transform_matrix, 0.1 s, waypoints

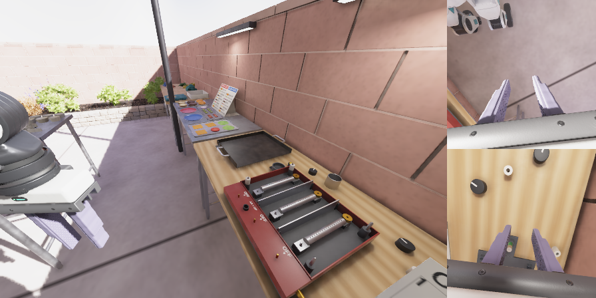R 216 -634 972, 0 1 -100, 32 -95 -1, 42. L 330 270 1065, 0 0 -100, 0 100 0, 47. Base. Camera 160 -3 1381, 85 -3 -52, -3 -100 0
right matrix: 0.946 0.325 0.002 0.216 0.325 -0.946 0.006 -0.634 0.004 -0.005 -1.000 0.972; gripper: 0.042
left matrix: -1.000 -0.001 0.003 0.330 -0.001 1.000 0.002 0.270 -0.003 0.002 -1.000 1.065; gripper: 0.047
base: 0.000 0.000 0.000

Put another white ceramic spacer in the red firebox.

right matrix: 0.810 0.587 0.000 0.209 0.587 -0.810 0.006 -0.661 0.004 -0.005 -1.000 0.967
left matrix: -1.000 0.000 0.005 0.331 0.000 1.000 0.004 0.270 -0.005 0.004 -1.000 1.065
